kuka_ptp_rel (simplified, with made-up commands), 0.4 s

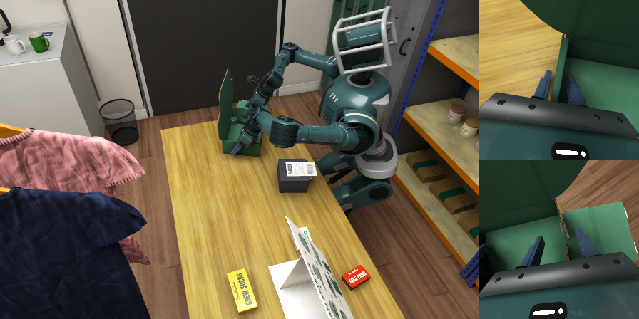R joints 88 32 -85 118 55 -91 84, 487 -79 870, 58 1 -82, 0 -100 -1, 60. L joints 117 32 -126 116 -113 64 -93, 504 154 827, 53 11 -84, 0 -99 -13, 30. Torso joints 249. Base. Camera 273 1269 1884, 13 -70 -70, -99 -17 -2

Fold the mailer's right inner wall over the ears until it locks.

R: PTP_REL {A1 -0.14, A2 10.94, A3 8.93, A4 1.28, A5 14.55, A6 3.34, A7 -8.05}
L: PTP_REL {A1 0.76, A2 4.63, A3 1.84, A4 1.12, A5 1.29, A6 -3.81, A7 -1.43}
